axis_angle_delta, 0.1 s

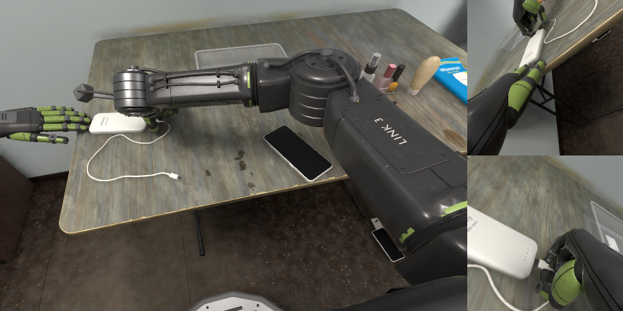R 579 65 738, 7 6 -100, 96 -27 5, 1, tips 17 35 106, 19 58 107, 7 45 63, -10 43 56, -22 42 51. L 595 326 705, 14 -21 -97, -17 96 -23, 30, tips 56 -104 75, 27 -144 97, 4 -153 102, -18 -145 98, -40 -123 85. Camera 96 -15 1191, 60 -14 -79, -23 -97 0

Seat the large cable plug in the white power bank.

right position: 0.1 0.3 0.1; gripper: 0.0; thumb: 0.4 2.1 -1.2; index: 0.5 -2.2 -1.6; middle: 0.0 0.0 0.0; ring: 0.0 0.0 0.0; little: 0.1 -0.1 0.1
left position: 0.0 0.0 0.0; rotation: 0.98 0.22 -0.01 0.1; gripper: 3.0; thumb: 0.0 0.0 0.0; index: 0.1 0.0 0.0; middle: 0.0 0.1 0.0; ring: 0.0 0.0 0.0; little: 0.0 0.0 0.0
